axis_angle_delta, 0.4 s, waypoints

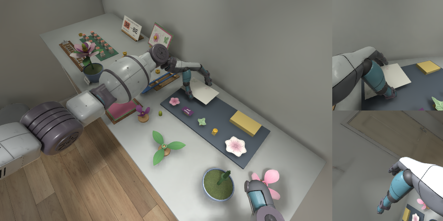R 706 39 1286, 70 71 7, 71 -71 2, 119, tips 21 -14 152, 30 130 154, 6 130 155. L 957 534 898, 21 -59 -78, -97 -23 -9, 97, tips 22 1 153, 30 -115 155, 6 -118 155. Camera 557 100 1473, 28 54 -79, 89 -45 1

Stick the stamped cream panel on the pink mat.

right position: 0.0 0.0 0.0; thumb: 0.0 0.0 0.0
left position: -0.5 0.2 3.2; rotation: -0.99 -0.16 0.00 0.5; gripper: 8.3; thumb: 0.0 -0.3 0.0; index: 0.0 0.0 0.0; middle: 0.0 0.3 0.0
